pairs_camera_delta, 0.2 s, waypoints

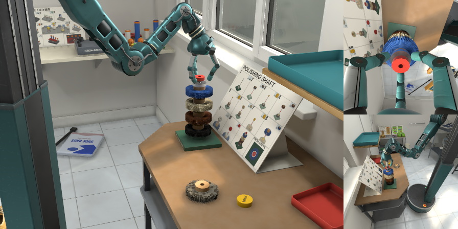R 106 -141 1502, 0 92 40, -99 -6 13, 52, tips 0 -34 152, 29 17 152, -30 17 153. Base. Camera 749, 0 -91 -40

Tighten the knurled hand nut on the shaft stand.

position x=+0 y=+0 z=+1 rotation rx=+0.1 ry=-0.6 rz=-0.3 grip=-1 thumb thumb_x=+0 thumb_y=+0 thumb_z=+0 index index_x=+0 index_y=+0 index_z=+0 middle middle_x=+0 middle_y=+1 middle_z=+0 | base forward=+0 left=+0 turn_left=+0.0
